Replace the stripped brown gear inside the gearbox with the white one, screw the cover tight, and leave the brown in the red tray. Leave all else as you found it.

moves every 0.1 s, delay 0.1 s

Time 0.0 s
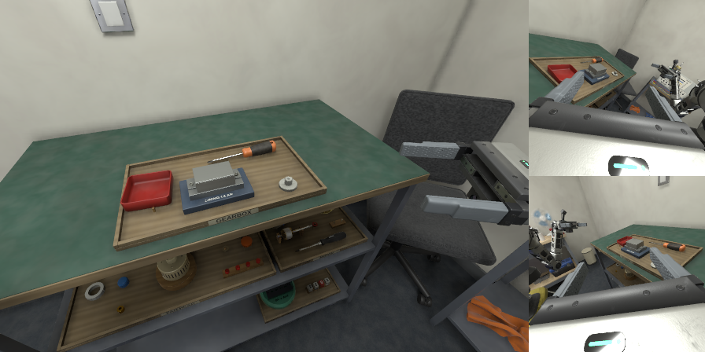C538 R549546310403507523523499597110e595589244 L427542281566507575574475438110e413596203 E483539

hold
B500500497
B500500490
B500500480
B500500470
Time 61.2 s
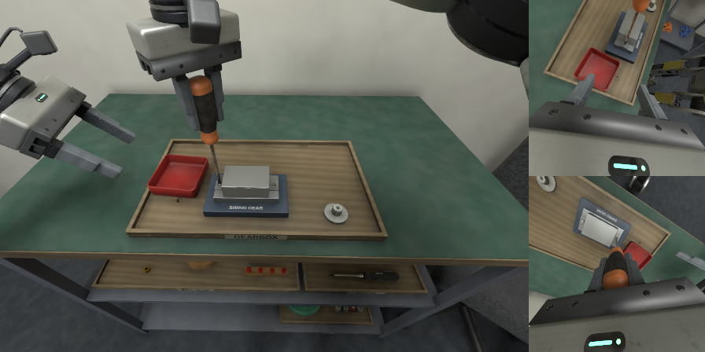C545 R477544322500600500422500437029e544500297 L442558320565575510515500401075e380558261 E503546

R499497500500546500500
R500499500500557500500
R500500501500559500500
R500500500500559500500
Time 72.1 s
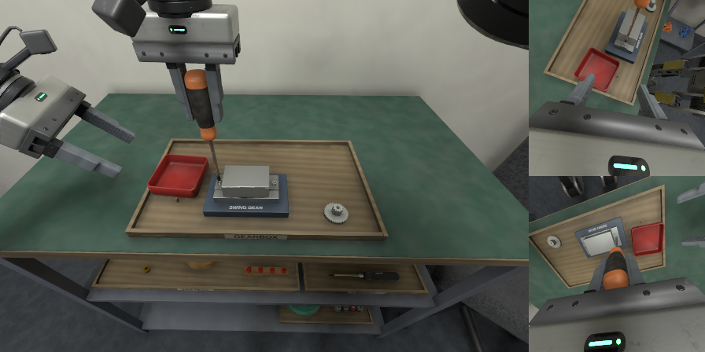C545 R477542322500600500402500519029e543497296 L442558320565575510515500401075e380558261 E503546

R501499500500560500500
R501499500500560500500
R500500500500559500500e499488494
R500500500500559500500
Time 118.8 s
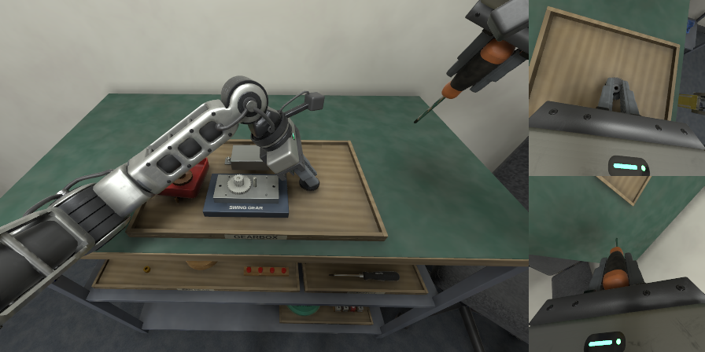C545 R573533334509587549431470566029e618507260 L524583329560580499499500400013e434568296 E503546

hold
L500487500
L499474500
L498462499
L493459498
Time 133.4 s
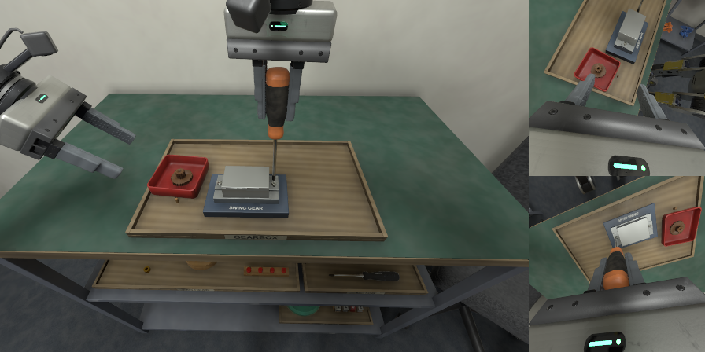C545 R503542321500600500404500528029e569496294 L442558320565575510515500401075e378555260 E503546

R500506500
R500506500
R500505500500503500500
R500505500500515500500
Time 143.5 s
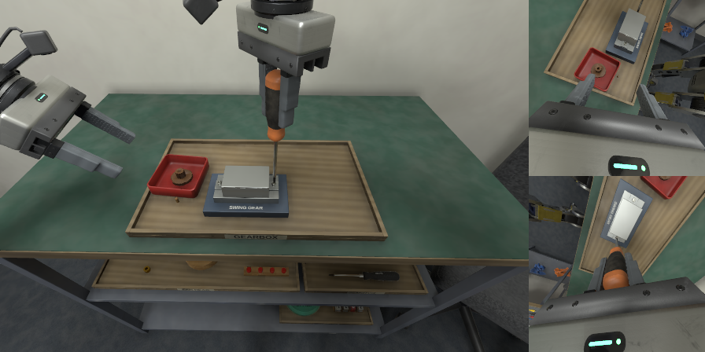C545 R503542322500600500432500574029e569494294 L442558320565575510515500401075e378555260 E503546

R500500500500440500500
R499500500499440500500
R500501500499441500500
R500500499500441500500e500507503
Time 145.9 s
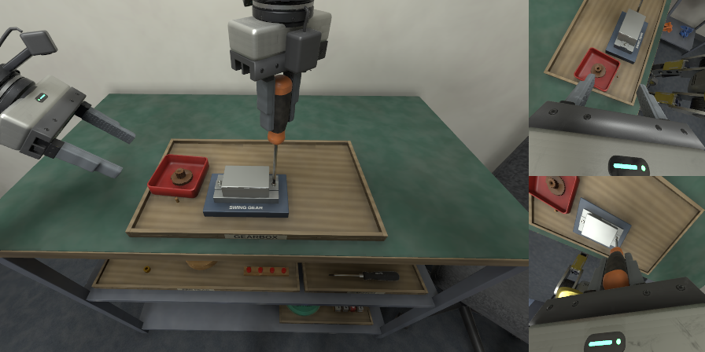C545 R503544321500600500585500553029e568486289 L442558320565575510515500401075e378555260 E503546

R500504500500561500500e492486491
R500504500500560500500e491486490
R500504500500560499500
R499504500500561499500
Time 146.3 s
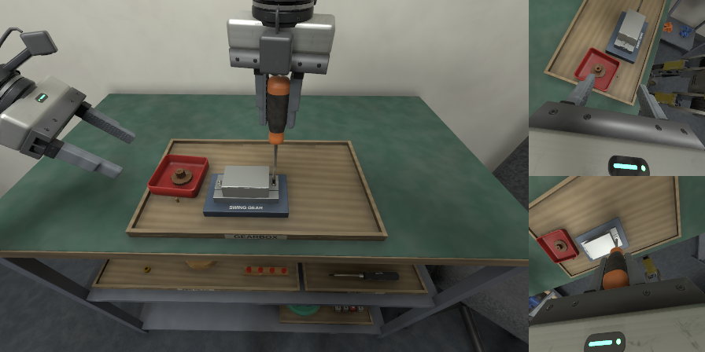C545 R503544321500600500595500470029e565479285 L442558320565575510515500401075e378555260 E503546

R500504500500557500500
R500504500500537500500
R500504500500515500500
hold
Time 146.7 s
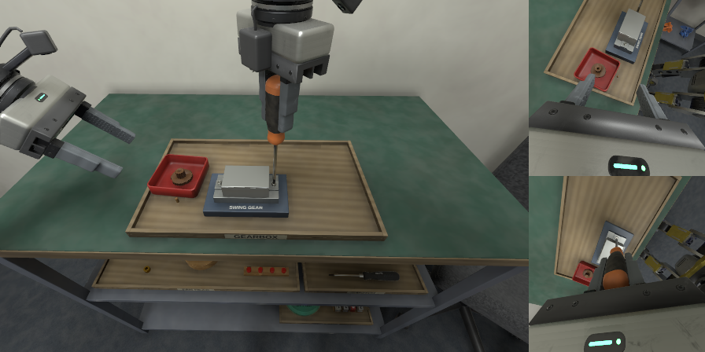C545 R503544321500600500558500418029e561474281 L442558320565575510515500401075e378555260 E503546

hold
R501499501
R501495501499497500500
R500495500499477500500
R500497500500454500500
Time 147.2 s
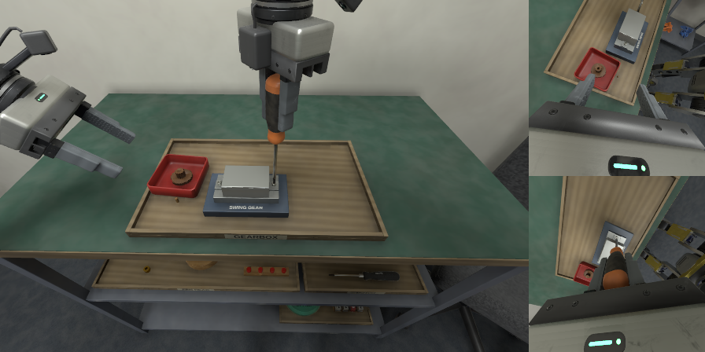C545 R503543321500600500559500419029e561474281 L442558320565575510515500401075e378555260 E503546

R501499500500443500500e510512510
R501500500500441500500
R500500500500440500500
R500500501500440500500
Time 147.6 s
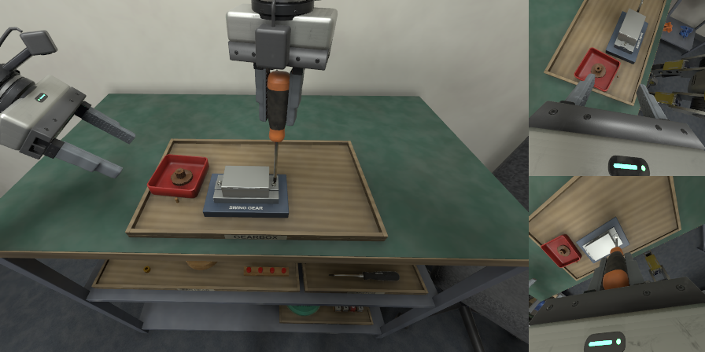C545 R503543321501600500600499492029e566481286 L442558320565575510515500401075e378555260 E503546

R500500501500441501500e506513508
R500500500499441500500
R500500500500441500500
R500500501500441500500
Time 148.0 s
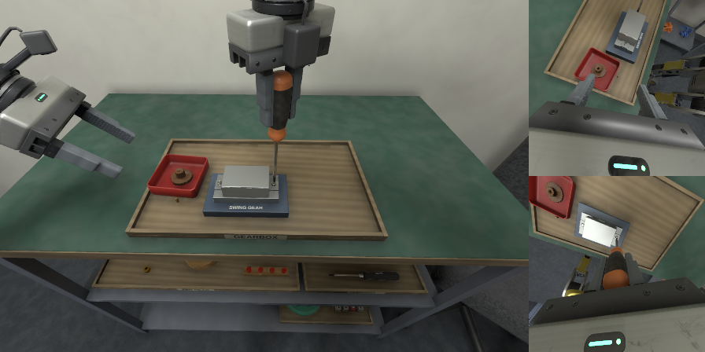C545 R503543321500600500578500563029e567485289 L442558320565575510515500401075e378555260 E503546

R500500500500440500500
R499500500499440500500e502511506
R499500500499441500500
R500500500500441500500
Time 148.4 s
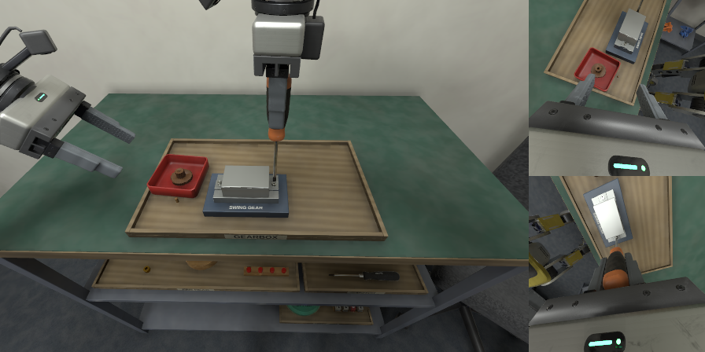C545 R503543321500600500491500600029e569493293 L442558320565575510515500401075e378555260 E503546

R500500500500440500500
R500500500500440500500e500510505
R499500500500441500500
R499500500500441500500
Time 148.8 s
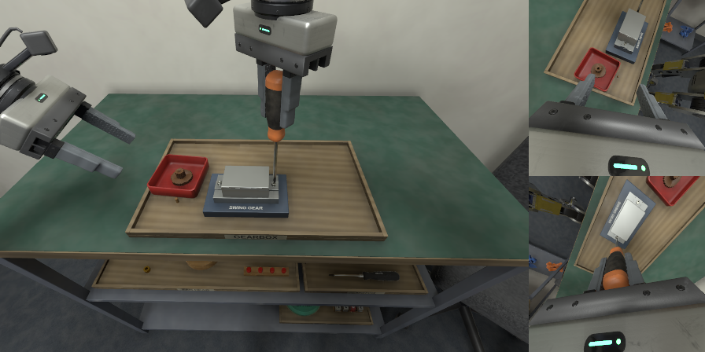C545 R503543322500600500424500566029e569497295 L442558320565575510515500401075e378555260 E503546

R499500500499440500500
R500500500499440500500e499508503
R500500499500440500500
R500501499500445500500
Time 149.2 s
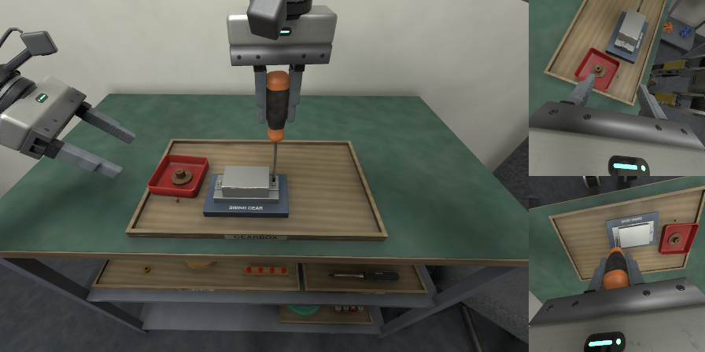C545 R503543322500600500404500474029e569501297 L442558320565575510515500401075e379555260 E503546

R500504500500465500500
R500508500500490500500
R500506500500522500500
R500504500500546500500
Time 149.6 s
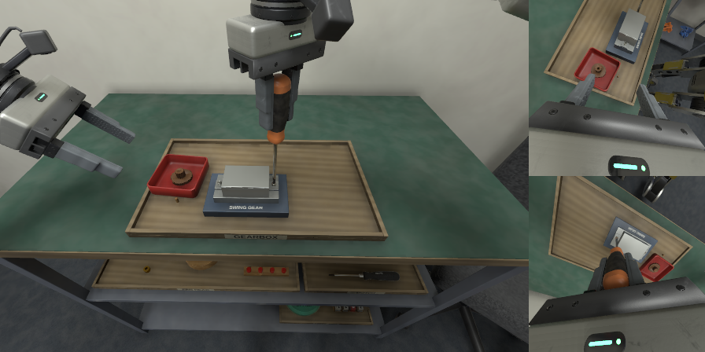C545 R503544321500600500422500438029e569504297 L442558320565575510515500401075e378555260 E503546

R500504501500558500500e501491497
R500504501500560500500e500489496
R501504501500561500500e500490496
R501504501500561500500e501491496
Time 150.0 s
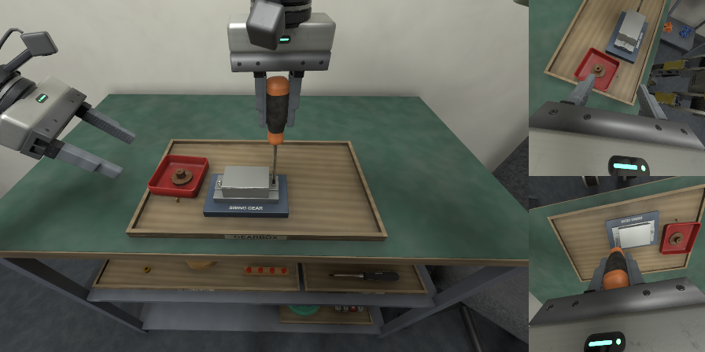C545 R503544322500600500402500518029e569499296 L442558320565575510515500401075e378555260 E503546

R501504500500561500500e499491497
R501504500500561500500e500490496
R501504500500561500500e499490496
R501504500500561500500e499489495
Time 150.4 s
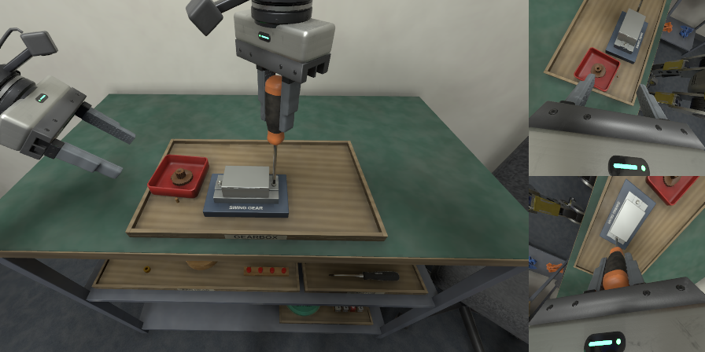C545 R503544322500600500451500587029e570495294 L442558320565575510515500401075e378555260 E503546

R500504500500561500500e498489495
R500504500500561499500e497488494
R500504500500561500500e497488494
R501504500500561500500e497488493
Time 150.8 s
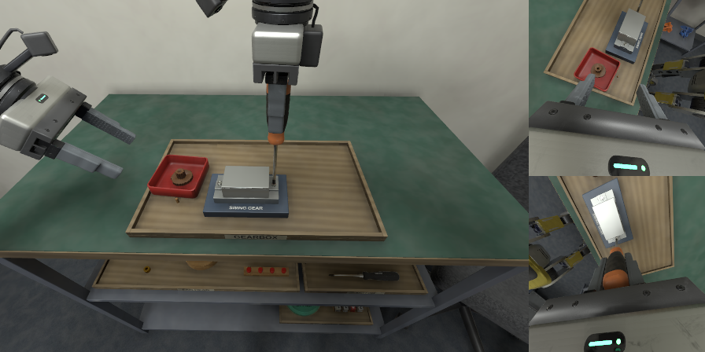C545 R503544321500600500525500597029e569491292 L442558320565575510515500401075e378555260 E503546

R501504500500560500500e496487493
R500504500500560500500e495487493
R500504500500561500500e494486492
R500504500500561500500
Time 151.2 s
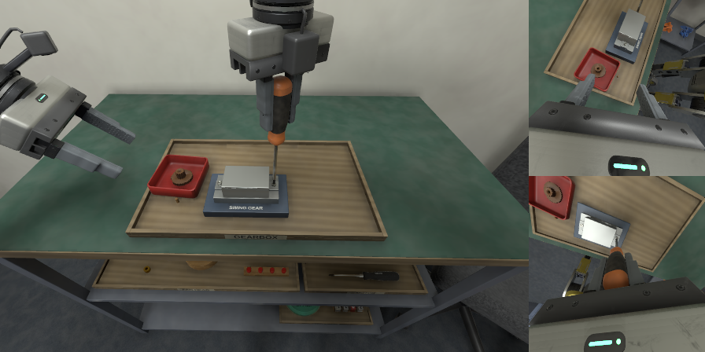C545 R503544321500600500590500544029e567485289 L442558320565575510515500401075e378555260 E503546

R500504500500561500500
R499504500500561499500
R499504500500561499500
R500504500500557500500
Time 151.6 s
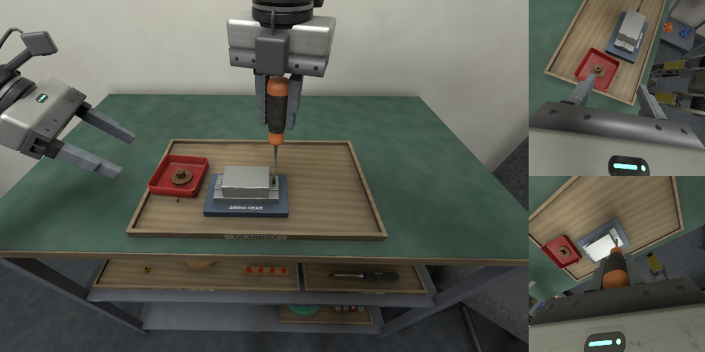C545 R503544321500600500586500450029e563478284 L442558320565575510515500401075e378555260 E503546

R501504500500537500500e493490492
hold
hold
hold
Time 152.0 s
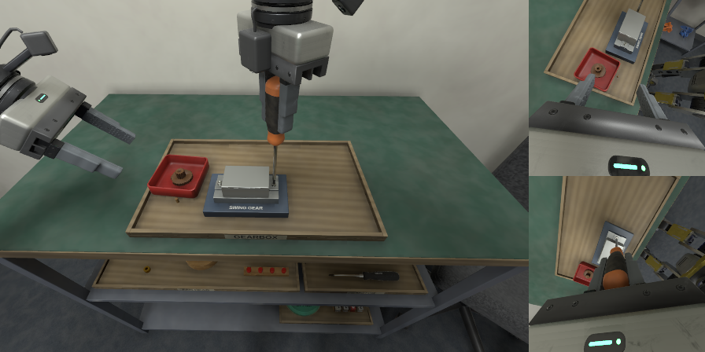C545 R503544321500600500558500418029e562476282 L442558320565575510515500401075e379555260 E503546

R500499500
R500495500500497500500
R500495500500477500500
R501497501500455500500
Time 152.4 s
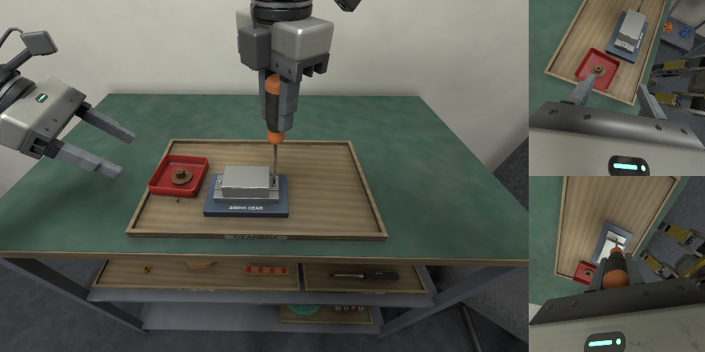C545 R503543321500600500562500422029e562475282 L442558320565575510515500401075e379555260 E503546

R501500501499443500500
R501500501499441500500
R500500500500441500500e507513509
R500499500500441500500
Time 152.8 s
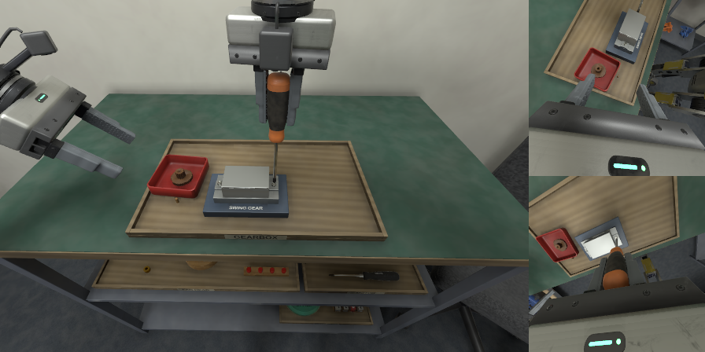C545 R503543321500600500600500492029e565481286 L442558320565575510515500401075e378555260 E503546

R500500500500440500500
R500500501500440500500
R500500500500441500500e504512507
R500500500499441500500
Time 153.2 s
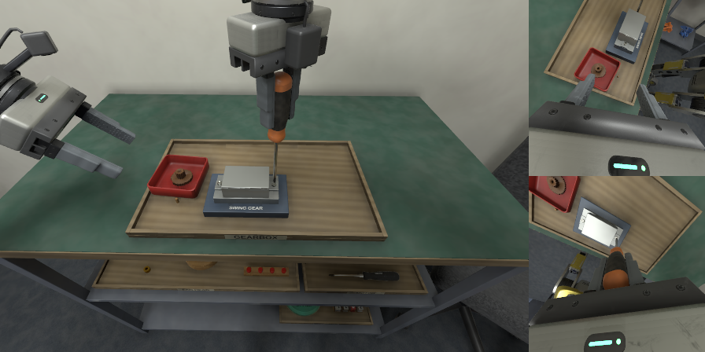C545 R503543321500600500570499571029e568487290 L442558320565575510515500401075e378555259 E503546

R500500500499440500500
R500500501500440500500
R499500500500441500500e501510505
R499500500499441500500
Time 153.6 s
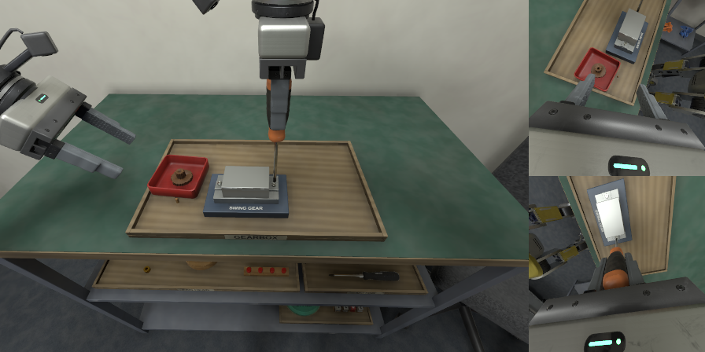C545 R503543322500600500491500600029e569493293 L442558320565575510515500401075e378555259 E503546

R499500500499440500500
R500500500500440500500
R500500500500441500500e501509503
R500500500500441500500
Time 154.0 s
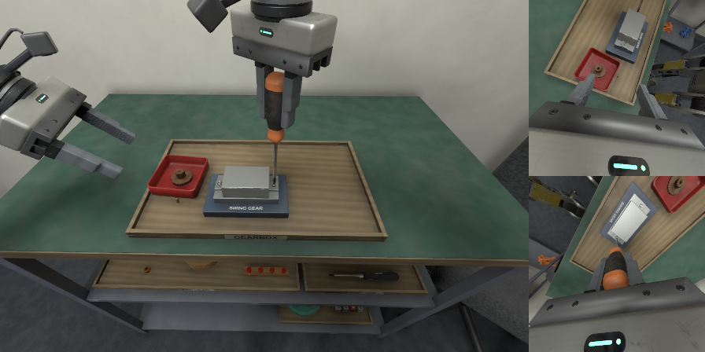C545 R503543322500600500418500557029e569498295 L442558320565575510515500401075e378555259 E503546

R499500499499440500500
R499500499499440500500
R500500499500441500500
R500501500500445500500e500506502
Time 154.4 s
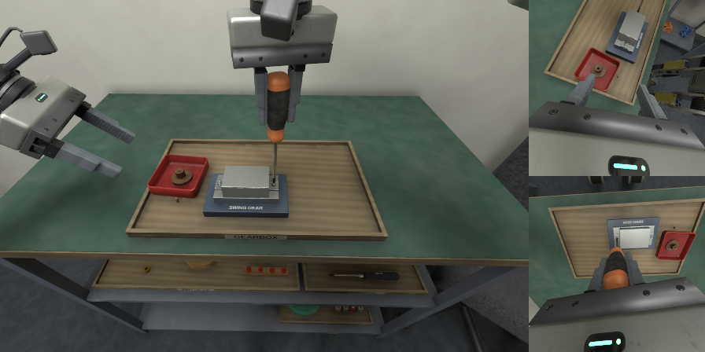C545 R503543321500600500407500464029e569503297 L442558320565575510515500401075e378555260 E503546

R500504500500464500500
R500507500500490500500
R500506500500522500500
R500504500500546500500
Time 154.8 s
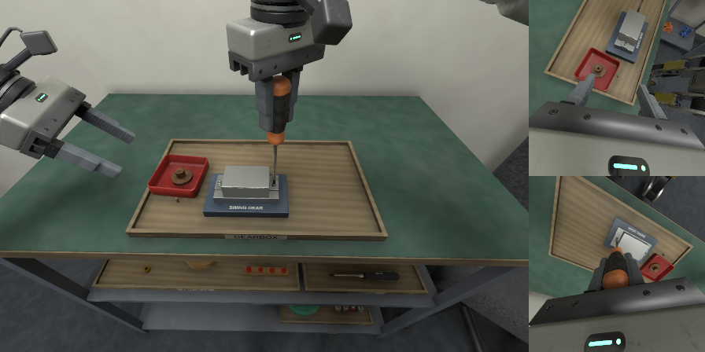C545 R503544321500600500415500447029e569504298 L442558320565575510515500401075e378555260 E503546

R500504501500558500500
R500504501500561500500
R501504501500561500500e501490496
R501504501500561500500e501488495
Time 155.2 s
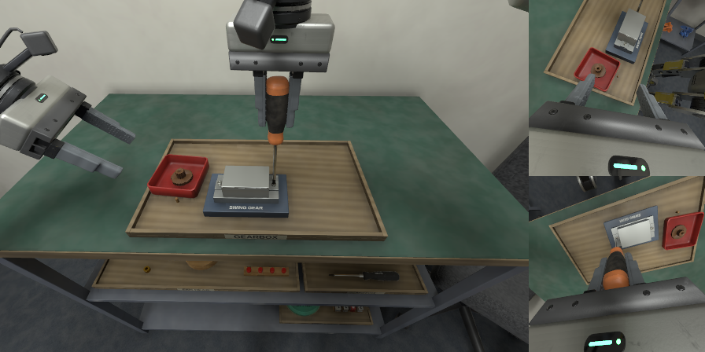C545 R503544322500600500404500529029e569500296 L442558320565575510515500401075e378555260 E503546

R501504501500561500500
R501504500500561500500
R501504500500561500500
R501504500500561499500
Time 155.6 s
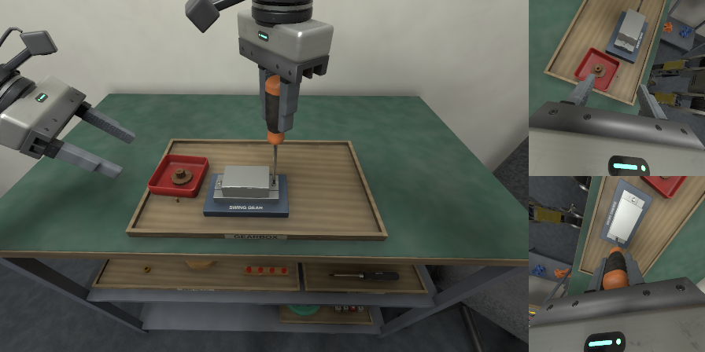C545 R503544322500600500451500587029e570497295 L442558320565575510515500401075e378555260 E503546

R500504500500561499500e498488495
R501504500500561500500e498486494
R501504500500560500500e498486493
R501504500500560500500
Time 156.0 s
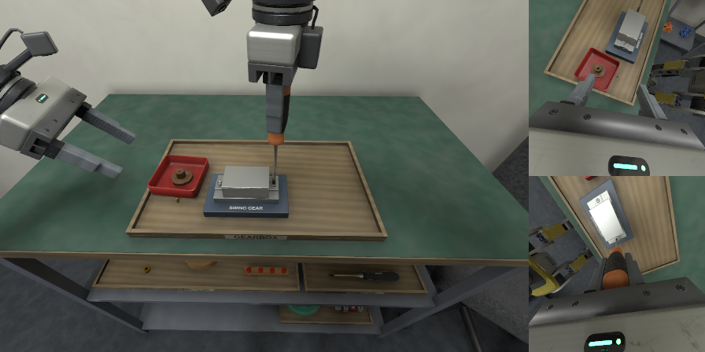C545 R503545322500600500545500589029e569491292 L442558320565575510515500401075e378555260 E503546

R500504500500561499500
R500504500500561499500
R500504500500561499500
R500504500500561500500e494485491
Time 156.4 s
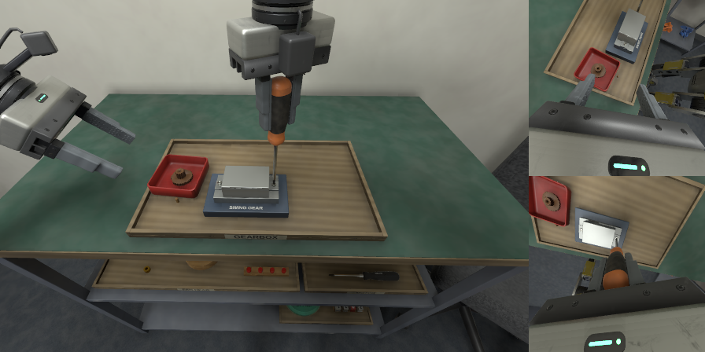C545 R503544321500600500597500523029e567486289 L442558320565575510515500401075e378555260 E503546

R500504500500561500500
R500504499500561500500
R500504500500561500500
R500504500500557500500
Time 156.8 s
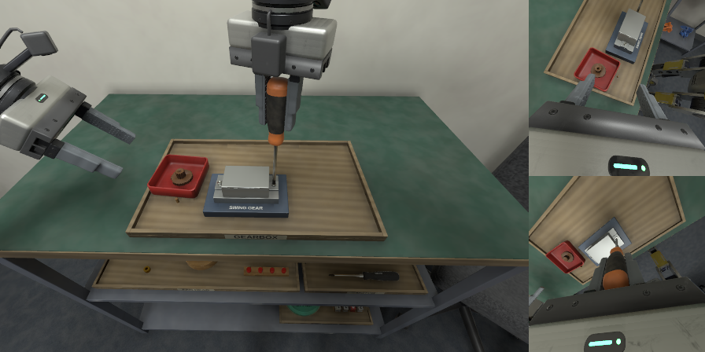C545 R503545321500600500580500440029e565479285 L442558320565575510515500401075e378555260 E503546

R500504500500537499500
hold
hold
R501504500499501500500
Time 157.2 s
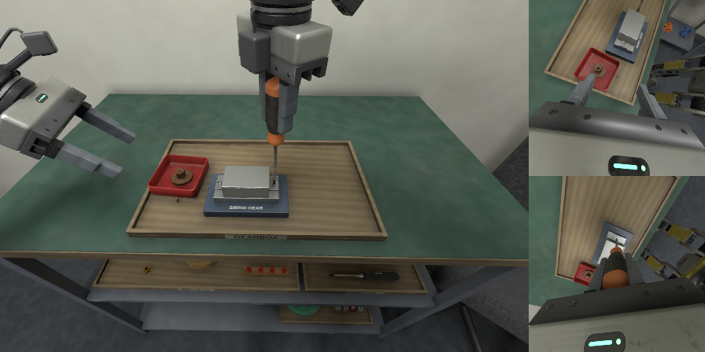C545 R503545321501600500558500418029e563477283 L442558320565575510515500401075e379555260 E503546

hold
R500503500
R500499500
R500495500500497500500
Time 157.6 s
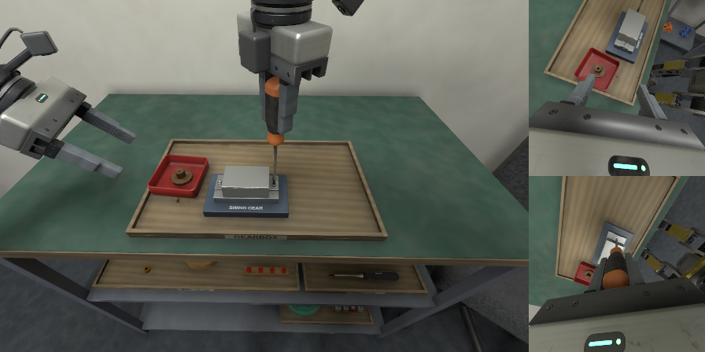C545 R503545321500600500557500418029e563477283 L442558320565575510515500401075e378555260 E503546

R501495500500476500500
R501497500500454500500e507509507
R501500501499443500500
R500500501500441500500
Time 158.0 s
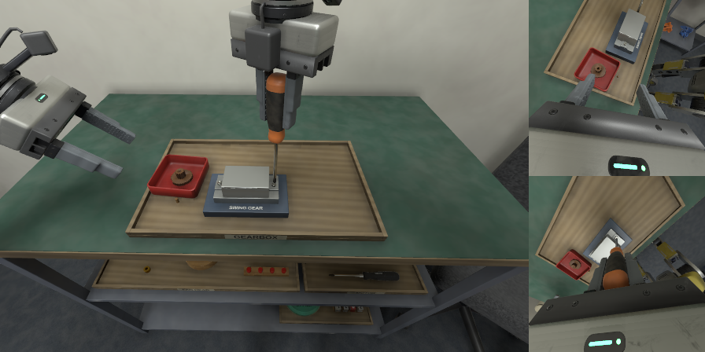C545 R503543321501600500587500451029e564479285 L442558320565575510515500401075e378555260 E503546

R500500500500441500500
R500500500500441500500e505512508
R500500500499441500500
R500499501500441500500
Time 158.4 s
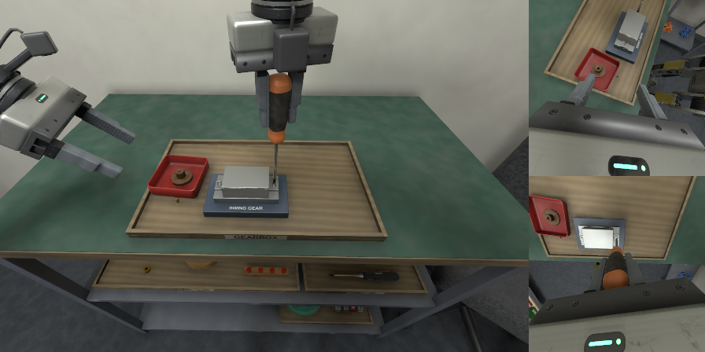C545 R503543321501600500594499535029e567485289 L442558320565575510515500401075e378555259 E503546

R500500501500440500500
R500500500500440500500
R500500500499441500500e502511505
R500500500499441500500
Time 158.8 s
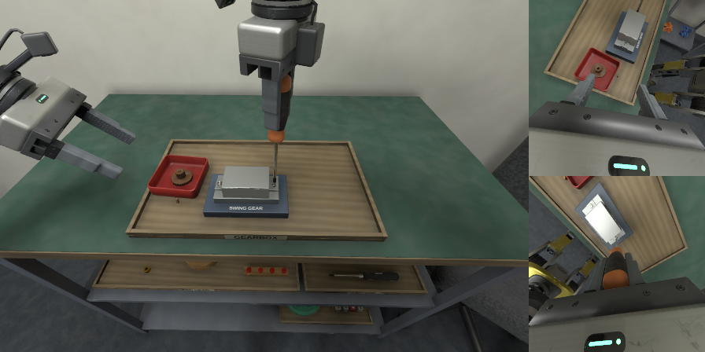C545 R503543321500600500534500594029e569491292 L442559320565575510515500401075e378555259 E503546

R499500500500440500500
R499500500500440500500
R500500500499440500500
R500500500499441500500e500509504
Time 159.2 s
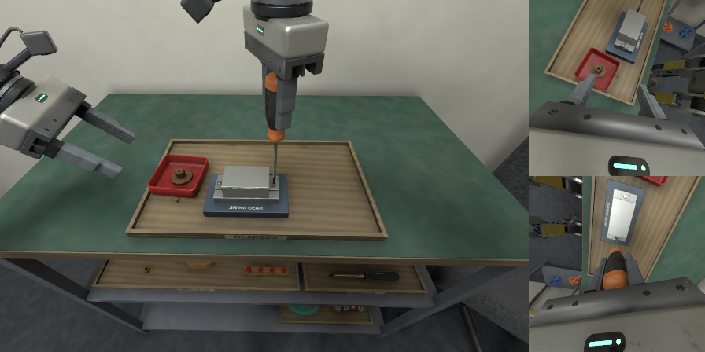C545 R503543322500600500450500586029e569496294 L442558320565575510515500401075e378555260 E503546

R499500500500441500500
R499500499500440500500
R499500500500440500500
R500500500500440500500
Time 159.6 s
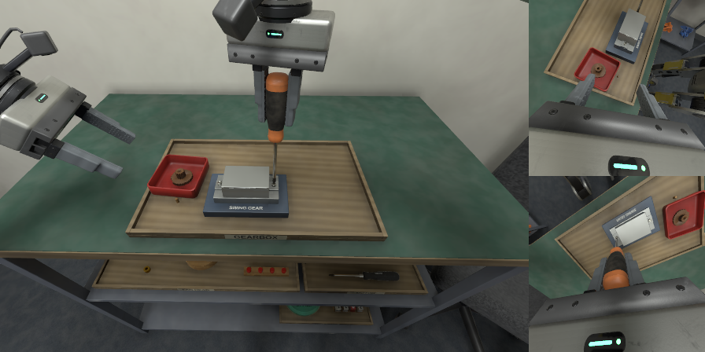C545 R503543321500600500401500517029e569501296 L442558320565575510515500401075e378555260 E503546

R500500500500441500500e500506502
R500501499499445500500
R500504499500465500500
R500508500500486500500
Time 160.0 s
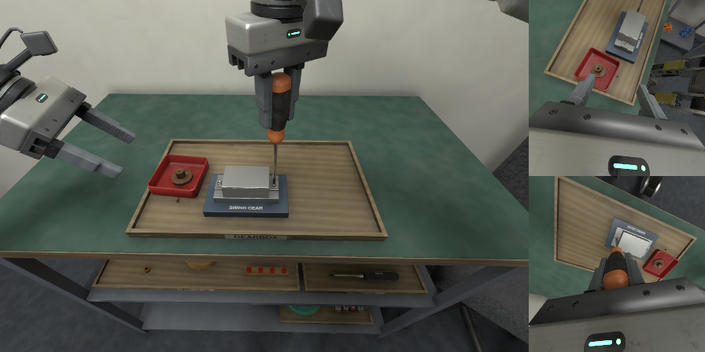C545 R503544321500600500422500438029e569505298 L442558320565575510515500401075e378555260 E503546

R500506500
hold
hold
R500504501500524500500
R500504501500549500500
